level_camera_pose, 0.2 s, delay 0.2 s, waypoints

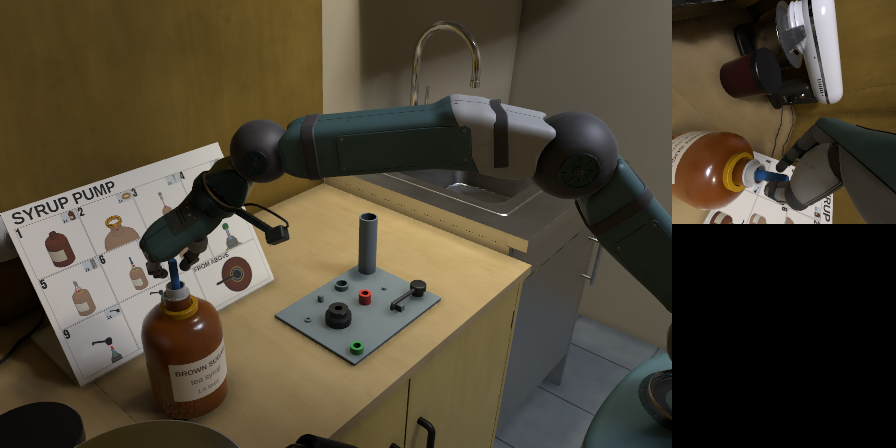R -228 459 713, -24 83 50, -85 7 -52, 9, tips 16 30 125, 15 62 126, 6 45 63. Camera 1500, 0 48 88, 100 0 0
R443615428476583550415507448009t500500500i500500500m500500500

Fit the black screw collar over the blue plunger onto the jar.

R444608426476583550415507448014t500497500i500505500m500499505
